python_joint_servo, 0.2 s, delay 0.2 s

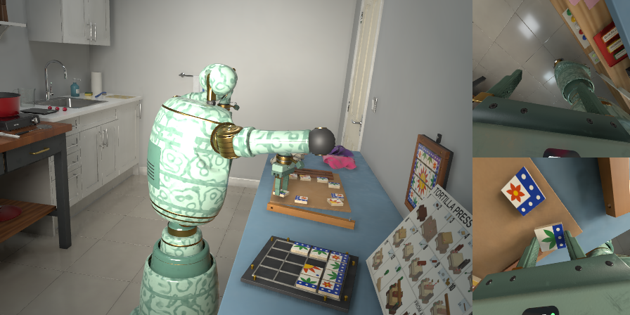R joints 118 53 -112 139 -118 91 120, 355 -198 39, 0 0 -100, -88 -47 0, 49. L joints 119 86 -81 138 161 -134 106, 320 340 166, 0 0 -100, 0 -100 0, 110. Torso joints 247. Base. Camera -489 -1419 569, 44 86 -26, 90 -44 7
right.servo_j([2.065, 0.923, -1.963, 2.431, -2.054, 1.591, 2.087])
right.gripper.move(0.049)
left.servo_j([2.072, 1.493, -1.412, 2.413, 2.804, -2.346, 1.845])
left.gripper.move(0.110)
torso.move(0.247)
base.move(0.000, 0.000, 0.000)

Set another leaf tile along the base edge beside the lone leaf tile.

right.servo_j([2.213, 1.141, -2.017, 2.446, -2.002, 1.680, 1.810])
right.gripper.move(0.039)
left.servo_j([2.063, 1.493, -1.404, 2.413, 2.804, -2.346, 1.847])
